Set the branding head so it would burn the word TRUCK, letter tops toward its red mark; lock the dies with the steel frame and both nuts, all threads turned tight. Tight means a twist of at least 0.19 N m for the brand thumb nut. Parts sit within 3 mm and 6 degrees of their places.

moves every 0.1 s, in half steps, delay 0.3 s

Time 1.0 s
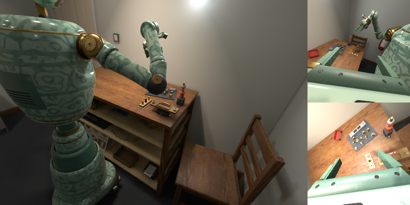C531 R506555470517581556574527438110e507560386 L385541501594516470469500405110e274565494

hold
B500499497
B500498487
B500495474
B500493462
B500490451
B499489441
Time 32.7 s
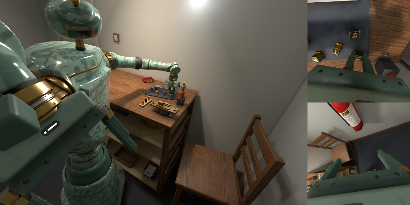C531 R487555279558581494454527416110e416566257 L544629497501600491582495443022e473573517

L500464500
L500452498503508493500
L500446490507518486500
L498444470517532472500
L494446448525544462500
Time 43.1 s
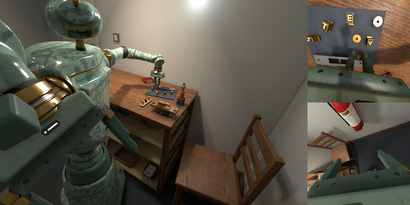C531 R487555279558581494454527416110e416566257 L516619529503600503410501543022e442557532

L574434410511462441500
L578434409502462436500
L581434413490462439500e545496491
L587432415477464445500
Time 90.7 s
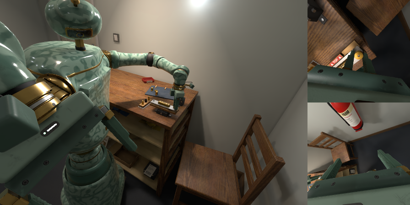C531 R487555279558581494454527416110e416566257 L541616431500600500485500401025e499557490

L501498504500622500500
L501498504500620500500
L501498504500620500500
L501498504500620500500
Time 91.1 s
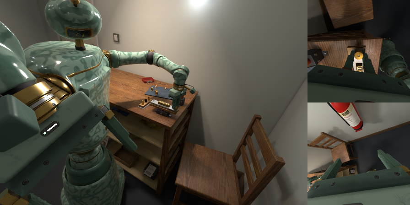C531 R487555279558581494454527416110e416566257 L541616431500600500414500449025e499553489

L503498504500622500500
L503498504502622500500
L503498504502620498500
L503498504500620498500
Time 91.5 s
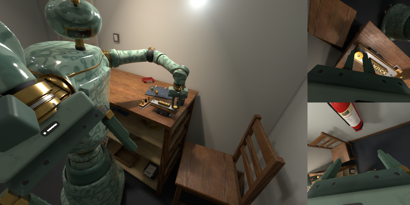C531 R487555279558581494454527416110e416566257 L541616431500600499403500523025e499550489

L503498504500614500500
L503496504502582500500
L503496504502538500510
L503496504502468498508
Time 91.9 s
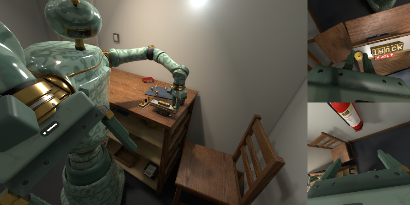C531 R487555279558581494454527416110e416566257 L541616431500600499457501590025e499547488

L498500502500410498500
L498500500500382500500
L498500500500378500500
L500500500500378500500
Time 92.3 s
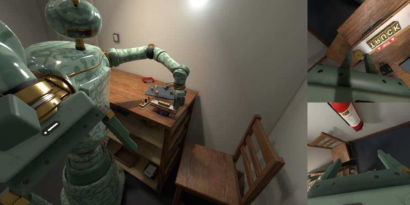C531 R488555279558581494454527416110e416566257 L542615431501600500473501596033e499546488

L498500500500378500500
L500498500500378498500
L498500500500376500500
L498500500500376500500e500524502
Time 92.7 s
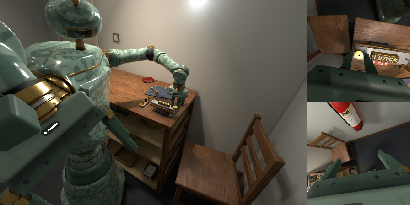C531 R487555279558581494454527416110e416566257 L542616431500600500408500539033e499549489

L500500500502376500500
L500498500502380498500
L500498500500380498500
L498500500500378500500
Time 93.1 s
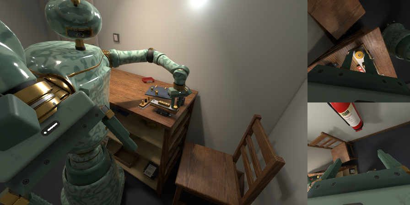C531 R487555279558581494454527416110e416566257 L541616431500600500412500452033e499553489

L498500500500376500500
L498500500500376500500
L500500500500376498500
L500500500502376500500
